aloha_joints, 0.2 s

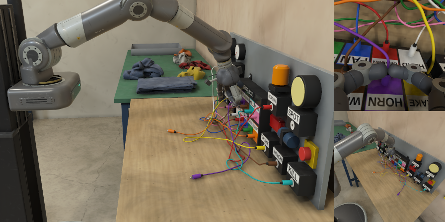R joints 9 59 34 70 -52 50 -79, 816 144 126, 30 9 -95, -13 99 6, 0, tips 0 -15 159, 30 95 176, 0 8 160, -30 103 174. Torso joints 797. Base. Camera 431 -1255 573, 6 95 -32, 100 -7 -1
[0.161, 1.030, 0.602, 1.226, -0.907, 0.872, -1.372, 0.00, 0.000, -0.015, 0.159, 0.030, 0.095, 0.176, 0.000, 0.008, 0.160, -0.030, 0.103, 0.174, 0.797, 0.000, 0.000, 0.000]

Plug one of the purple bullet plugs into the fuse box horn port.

[0.165, 1.018, 0.604, 1.244, -0.906, 0.866, -1.366, 0.02, 0.000, -0.018, 0.157, 0.030, 0.114, 0.165, 0.000, 0.014, 0.159, -0.030, 0.119, 0.163, 0.797, 0.000, 0.000, 0.000]
